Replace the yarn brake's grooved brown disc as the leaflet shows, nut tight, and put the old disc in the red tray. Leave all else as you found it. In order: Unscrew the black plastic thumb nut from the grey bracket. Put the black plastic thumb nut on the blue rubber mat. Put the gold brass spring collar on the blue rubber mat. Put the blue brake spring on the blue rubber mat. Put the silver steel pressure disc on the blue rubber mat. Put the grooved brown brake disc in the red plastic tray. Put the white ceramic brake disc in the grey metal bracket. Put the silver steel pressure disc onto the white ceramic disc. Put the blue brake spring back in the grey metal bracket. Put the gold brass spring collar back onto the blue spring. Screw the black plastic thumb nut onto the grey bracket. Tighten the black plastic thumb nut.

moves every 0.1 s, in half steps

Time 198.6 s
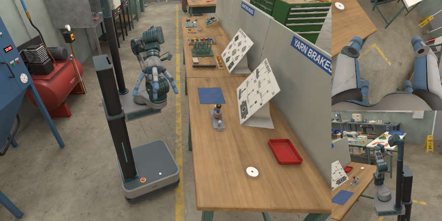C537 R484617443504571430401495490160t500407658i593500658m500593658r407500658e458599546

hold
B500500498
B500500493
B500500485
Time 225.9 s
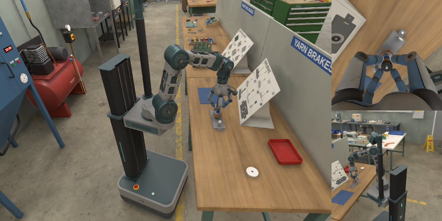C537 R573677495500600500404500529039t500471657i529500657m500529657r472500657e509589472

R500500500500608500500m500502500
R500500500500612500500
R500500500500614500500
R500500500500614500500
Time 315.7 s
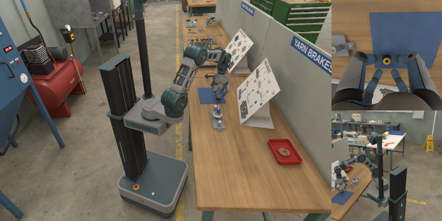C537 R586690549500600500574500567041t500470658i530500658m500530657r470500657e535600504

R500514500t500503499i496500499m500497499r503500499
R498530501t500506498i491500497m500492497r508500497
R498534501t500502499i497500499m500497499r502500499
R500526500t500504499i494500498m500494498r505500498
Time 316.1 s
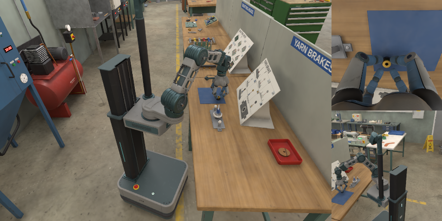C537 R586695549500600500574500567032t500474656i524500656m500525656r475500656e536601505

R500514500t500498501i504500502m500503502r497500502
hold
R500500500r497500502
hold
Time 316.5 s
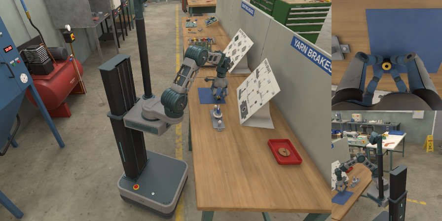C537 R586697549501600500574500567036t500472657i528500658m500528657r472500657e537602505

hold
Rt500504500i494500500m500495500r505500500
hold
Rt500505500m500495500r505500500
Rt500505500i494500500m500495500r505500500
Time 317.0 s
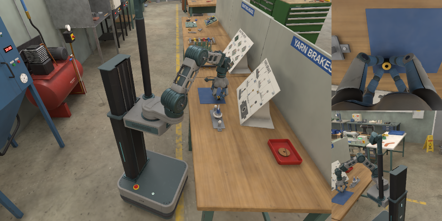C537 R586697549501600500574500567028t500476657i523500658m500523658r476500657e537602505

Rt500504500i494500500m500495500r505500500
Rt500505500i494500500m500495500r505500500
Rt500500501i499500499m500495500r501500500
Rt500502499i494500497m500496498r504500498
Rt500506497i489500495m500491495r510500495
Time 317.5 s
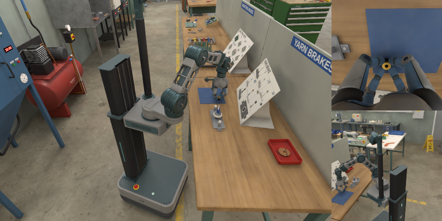C537 R586696549501600500574500567021t500479658i520500658m500520658r479500658e537602505

Rt500509494i484500492m500486492r515500492
R500488500t500509496r514500493
R500466500t500508496
R498444490501500497500
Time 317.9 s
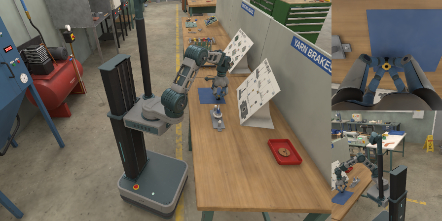C537 R586693549501600500574500567019t500481657i518500658m500519657r480500657e536601504

R492428471502500490500i486500493
R485424448506500478500
R477428429508500468500
R472436414507500465500
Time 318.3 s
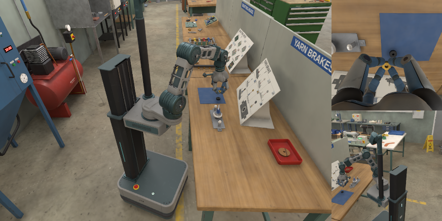C537 R584679539515599504573486567019t500481657i518500658m500519657r481500657e522592492

R473440405504500468500
R474446402500500480500
R474452398496500495500
R477466399493500514500
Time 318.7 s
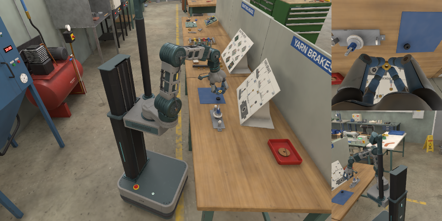C537 R579667519530595506570474567019t500481657i518500658m500519657r481500657e503587474

R480482402493500529500
R484498409492500538500
R484510416493500540500
R488520436496500532500
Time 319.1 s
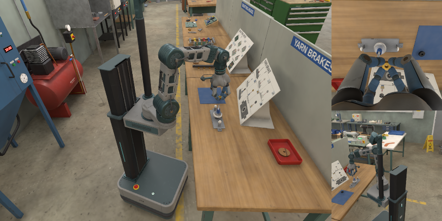C537 R574666500508600501573493568019t500481657i518500658m500519657r481500657e503587471

R493532464497502519500
R497530488
R500516500
R500504500
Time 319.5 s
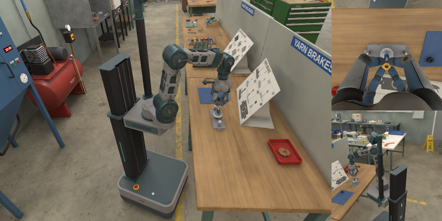C537 R573671495500600500574500567019t500481657i518500658m500519657r481500657e507588471

R500500500
hold
hold
R501502502
hold
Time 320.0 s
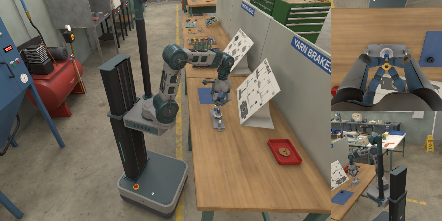C537 R573671495500600500574500567019t500481657i518500658m500519657r481500657e507588471

R500506500
R500510500
R500512500
R500512500
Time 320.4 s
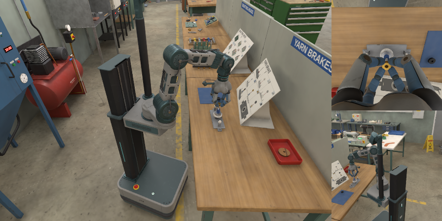C537 R573673495500600500574500567019t500481657i518500658m500519657r481500657e508588471

R500512500
R500510500
R500510500
R500512500
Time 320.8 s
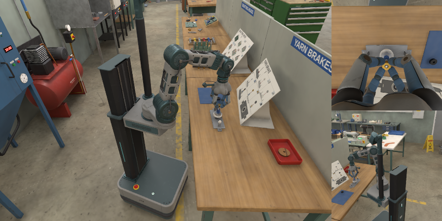C537 R573676495500600500574500567019t500481657i518500658m500519657r481500657e508588472

R500512500
R500510500
R500510500
R500512500
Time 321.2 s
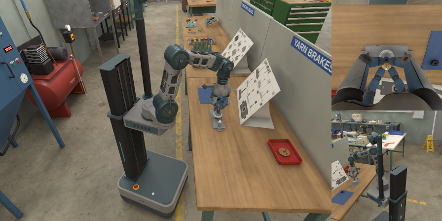C537 R573678495500600500574500567019t500481657i518500658m500519657r481500657e509588472

R500512500
R500510500
R499506498
hold
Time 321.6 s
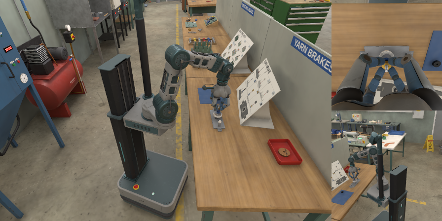C537 R573680495500600500574500567019t500481657i518500658m500519657r481500657e510589472

hold
Ri486499493r513499494
Ri486499493r513499494
Rt500504499i493499497m500494497r507499497
Rt500501500i501500500m500499500r500500499
Rt500498500i502500500m500502500r498500500
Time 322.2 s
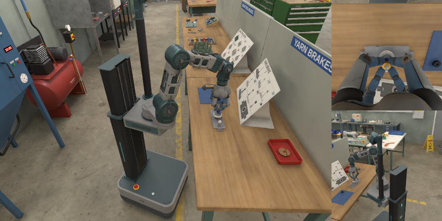C537 R573680495500600500574500567021t500480657i520500658m500520658r479500657e510589472

Rt500496500i504500500m500504500r496500500
Rt500489499i512500499m500511499r490500500
Rt500487500i513500500m500512500r489500500
Rt500492500i510500500
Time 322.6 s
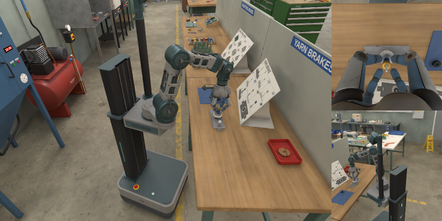C537 R573680495500600500574500567042t500468657i530500658m500530657r470500657e510589472

Ri504500500
hold
hold
R500490500
R498470501
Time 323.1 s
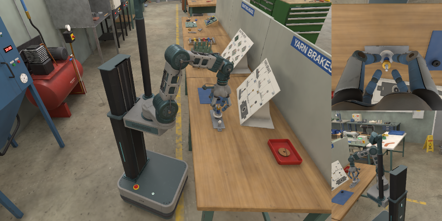C537 R573678495500600500574500567046t500467657i532500658m500533658r467500657e509589472

R500450506501496497500
R503436518499488492500
R508444536498476486500
R510470554497464477500
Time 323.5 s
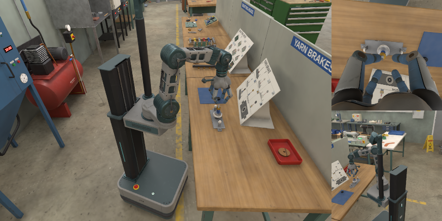C537 R574667500508600500565495576046t500468657i532500658m500533658r467500657e505587472

R513492566497458471500
R514502570498456468500
R516506574497454471500
R516512578494450476500
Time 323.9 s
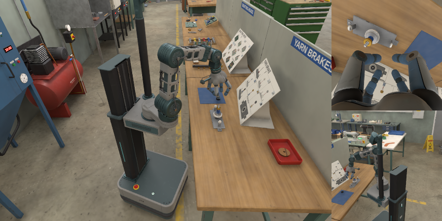C537 R578667515528596503535487593046t500468657i532500658m500533658r467500657e503587473

R517518582493448488500
R520526583491446499500
R523530579489448511500
R522534578489450520500e575524566
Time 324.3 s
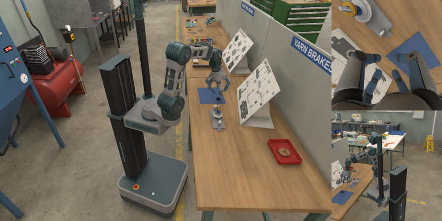C537 R582673533524597507498494600046t500468657i532500658m500533658r467500657e512588482

R520534574487454525500e580534571
R521536569486456528500
R519548561489460524500
R514566548491470519500
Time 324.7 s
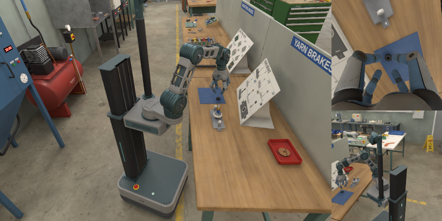C537 R585682546504600501468500595046t500468657i532500658m500533658r467500657e529595498

R507566527497482512500
R503552512
R501532502500498500500
R499514498
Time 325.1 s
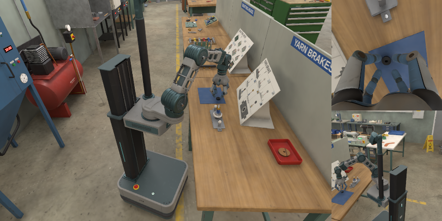C537 R586692549500600500463500593046t500468657i532500658m500533658r467500657e536600504

hold
hold
hold
R500516500t500501500i497500499m500497499r503500499
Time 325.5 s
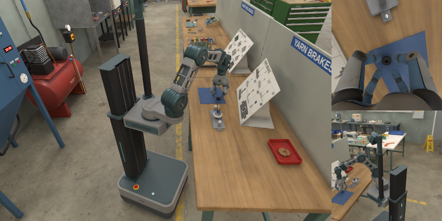C537 R586692549500600500463500593046t500468657i532500658m500533658r467500657e536600504

R503534501t500504499i492500498m500492498r507500498
R502538499t500501500i497500499m500497499r502500499
R500530500t500504499i493500498m500493498r506500498
R500516500t500500501i499500500m500499500r500500501
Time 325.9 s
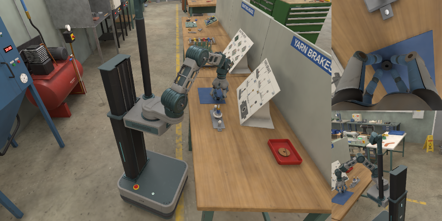C537 R586699549500600500463500593037t500471656i526500656m500527656r472500656e538602506

Rt500503499i495500498m500495498r505500499
Rt500498501i505500502m500504502r497500502
hold
Rt500498501m500505502
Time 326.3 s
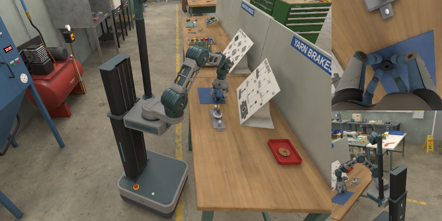C537 R586700549500600500463500593040t500470657i529500657m500529657r471500657e538603506

Rt500504501i497500501m500497501r503500501
hold
Rt500505500i495500500m500495500r505500500
Rt500506500i494500500m500494500r506500500
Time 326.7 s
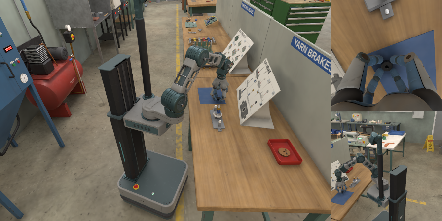C537 R586700549500600500463500593032t500474658i525500658m500525658r475500658e538603506

Rt500506500i494500500m500494500r506500500
Rt500506500i494500500m500495500r505500500
Rt500502499i498500499m500498499r502500499
Rt500507496i489500495m500489495r511500495
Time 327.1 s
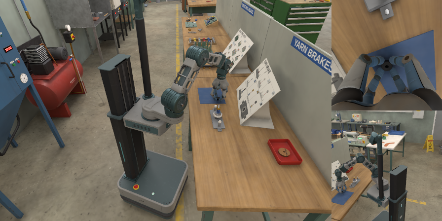C537 R586699549500600500463500593026t500478658i523500658m500523658r478500658e538602506

Rt500513493i480500489m500480489r520500489
Rt500516491i475500486m500475486r525500486
R500488500r524500487
R500466500r523500487
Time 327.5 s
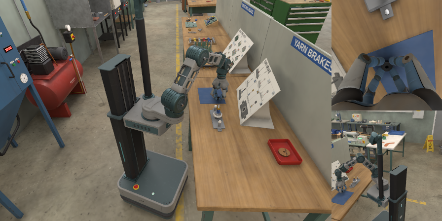C537 R586698549500600500463500593023t500479656i521500657m500521657r479500657e538602506

R496444491500496496500
R493426477500486489500t500514493
R487422458501472482500
R481430441500462474500
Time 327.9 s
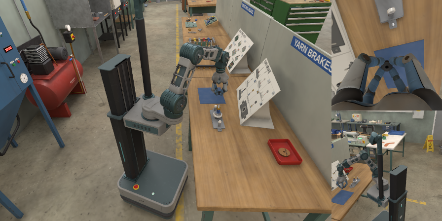C537 R585683543510600501450504587023t500479656i521500657m500521657r479500657e529596499

R478438427499454468500
R478438422497452467500
R477440419493450473500
R478444416486448482500
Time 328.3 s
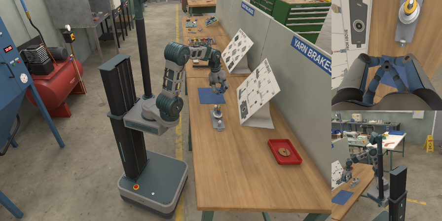C537 R580671526530595506426519564023t500479656i521500657m500521657r479500657e510588481

R479452413482446494500
R481464413482446508500
R482480416483448520500
R484490422486448528500
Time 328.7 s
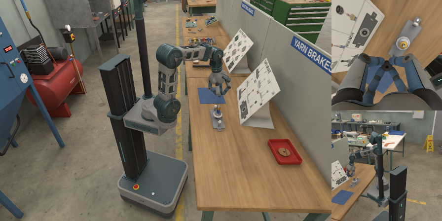C537 R576664508521598505406519529023t500479656i521500657m500521657r479500657e501587471

R486500426487452531500
R486510430488456533500
R488522446491466525500
R495532472495480513500
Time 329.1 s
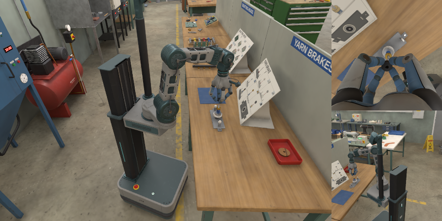C537 R573667496501600501400501500023t500479656i521500657m500521657r479500657e505587471

R498530490
R499516498
R500504500498500501500
hold
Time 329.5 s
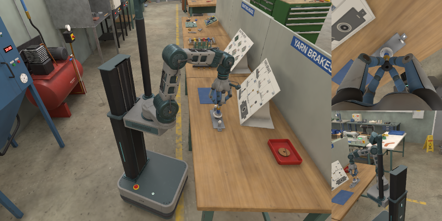C537 R573670495500600500400500498023t500479656i521500657m500521657r479500657e507588471

hold
hold
R500502500
R502504499
R502506499
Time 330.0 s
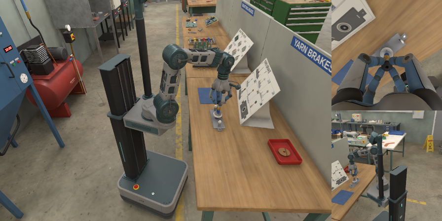C537 R573670495500600500400500498023t500479656i521500657m500521657r479500657e507588471

R502508499
R500510500
R500510500
R500510500
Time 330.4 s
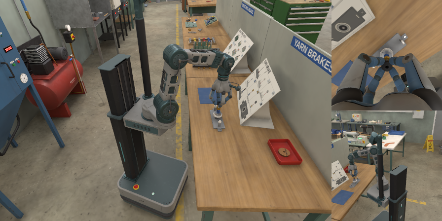C537 R573672495500600500400500498023t500479656i521500657m500521657r479500657e508588471

R500512500t500513494i476501486m500475486r523501487
R500510500
R500510500
R500512500
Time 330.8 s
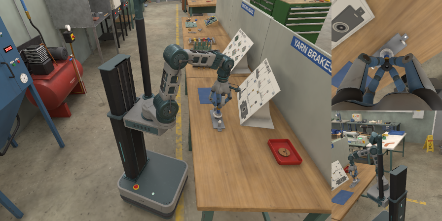C537 R573674495500600500400500498023t500479657i521500657m500521657r479500657e508588472

R500510500
R500506500
hold
Ri476501487r523501487
hold
Ri476501487r523501487
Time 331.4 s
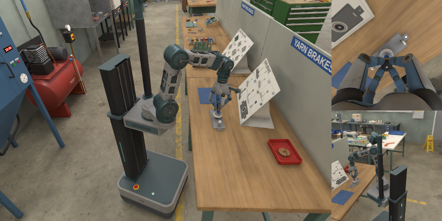C537 R573676495500600500400500498023t500479657i521500657m500521657r479500657e508588472

R500502500500526500500i476501487r523501487
R500502500500570500500i476501486r523501487
R500502500500602500500i476501486r523501487
R500502500500614500500i476501486r523501487
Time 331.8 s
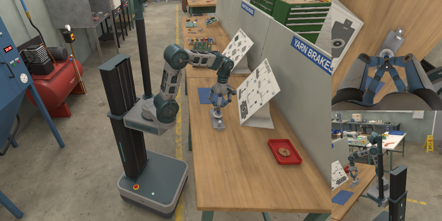C537 R573676495500600500408500539023t500479657i521500657m500521657r479500657e508588472

R500502500500616500500i476501487r523501487
R500502500500616500500i476501487r523501487e501504497
R500502500500614500500i476501486r523501487
R500502500500614500500i476501486r523501487
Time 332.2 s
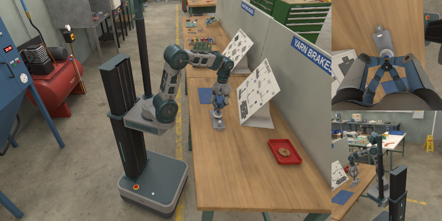C537 R573676495500600500466500594023t500479657i521500657m500521657r479500657e508588472

R500502500500616500500i476501487r523501487
R500502500500616500500i476501487r523501487
R500502500500614500500i476501487r523501487
R500502500501614502500i476501487r523501487
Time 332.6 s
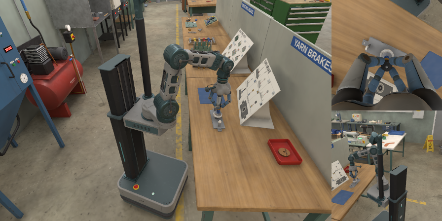C537 R573676495500600500547500588023t500479657i521500657m500521657r479500657e508588472

R500502500501614502500i476501487r523501487
R500502500500614500500i476501487r523501487
R500502500500614500500t500513494i476501486r523501487
R500502500500614500500i476501487r523501487
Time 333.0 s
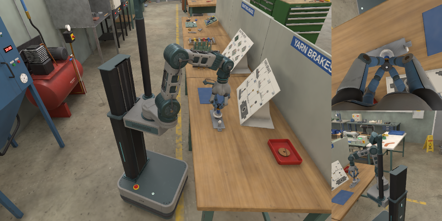C537 R573676495500600500597500525023t500479657i521500657m500521657r479500657e508588472

R500502500500614500500i476501487r523501487
R500502500500616500500i476501487r523501487
R500502500500616500500i476501487r523501487e503504497
R500502500501614502500i476501487r523501487
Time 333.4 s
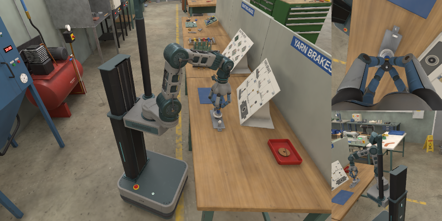C537 R573676495500600500584500445023t500479657i521500657m500521657r479500657e508587472

R500502500502614499500i476501487r523501487
R500502500500614500500i476501486r523501487
R500502500500614500500i476501487r523501487
R500502500500614500500i476501487r523501487
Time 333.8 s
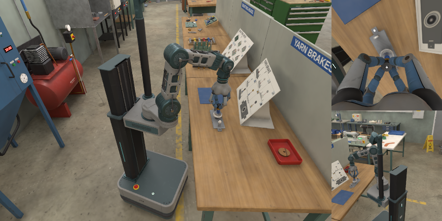C537 R573676495500600500517500401023t500479657i521500657m500521657r479500657e508587473

R500502500500614500500i476501487r523501487
R500502500500614500500i476501487r523501487
R500502500500616500500i476501486r523501487
R500502500500616500500i476501486r523501487
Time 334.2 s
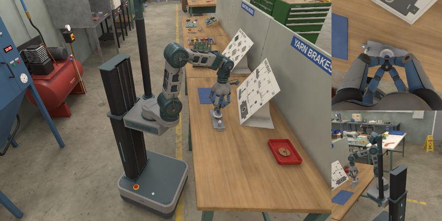C537 R573676495500600500438500421023t500479657i521500657m500521657r479500657e508587473

R500502500500590500500i476501486r523501487
R500502500500546500500i476501487r523501487
Ri476501487r523501487
hold
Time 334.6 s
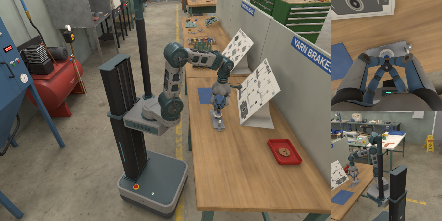C537 R573676495500600500412500453023t500479657i521500657m500521657r479500657e508587474

hold
R500502500500496500500t500507497i487501494m500487494r512501494
Rt500499500i499500500m500499500r499500500
R500502500500490500500t500498500i502500500m500502500r498500500
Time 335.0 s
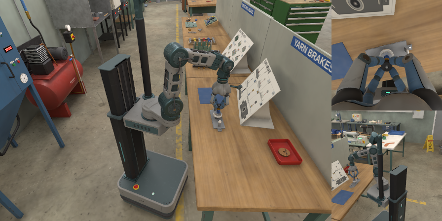C537 R573676495500600500413500451025t500478657i522500657m500522657r478500657e508587474

R500502500500478500500t500496500i504500500m500504500r496500500
R500502500500452500500t500493500i507500500m500508500r493500500
R500500500500426500500t500492500i508500500m500508500r492500500
R500498500502404499500t500495500i505500500m500505500r495500500
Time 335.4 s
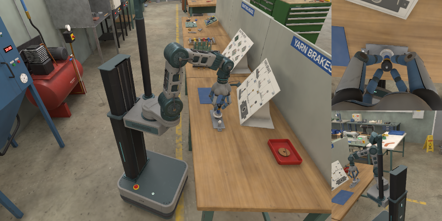C537 R573676495500600500439500421040t500470657i529500657m500529657r471500657e508587474

R500500500502392499500
R500500500500386500500
R500500500500384500500
R500500500500384500500
